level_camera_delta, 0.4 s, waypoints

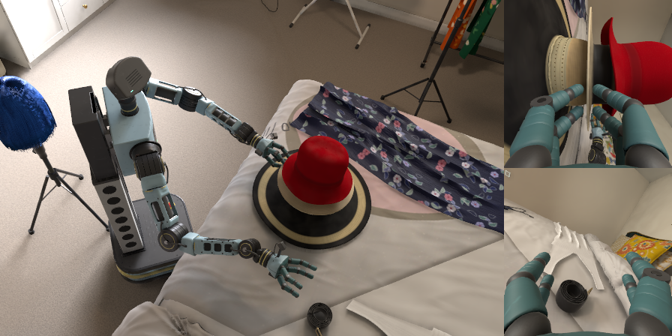R 229 1381 570, 83 -7 -55, -51 -47 -72, 105, tips 19 -60 131, 19 61 131, -19 61 131, -19 -61 131. L 193 1431 1110, 77 7 -63, 5 -100 -5, 12, tips 18 14 131, 19 -14 131, -19 -15 131, -19 14 131. Camera 2389, 3 80 60, 100 -4 0

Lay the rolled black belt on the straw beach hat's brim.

R500553484561513489499t500500500i500500500m500500500r500500500 L500500500500500500499t500500500i500500500m500500499r500500500
